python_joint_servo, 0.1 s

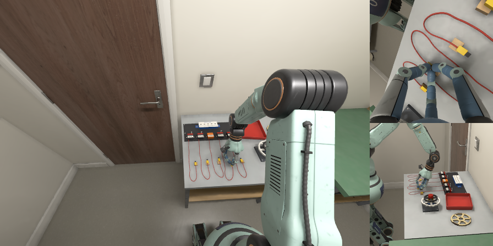R joints 10 35 109 -3 53 -6, 344 -79 24, -42 0 -91, 91 -1 -42, 4, tips 0 -10 147, 8 5 146, -9 5 146. Torso joints 287. Base. Camera 51 205 688, 67 -4 -74, -6 -100 0
arm.servo_j([0.167, 0.611, 1.907, -0.060, 0.930, -0.113])
arm.gripper.move(0.004)
arm.move_thumb(0.000, -0.010, 0.147)
arm.move_index(0.008, 0.005, 0.146)
arm.move_middle(-0.009, 0.005, 0.146)
torso.move(0.287)
base.move(0.000, 0.000, 0.000)

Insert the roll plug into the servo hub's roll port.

arm.servo_j([0.169, 0.609, 1.914, -0.061, 0.926, -0.113])
arm.gripper.move(0.005)
arm.move_index(0.009, 0.005, 0.147)
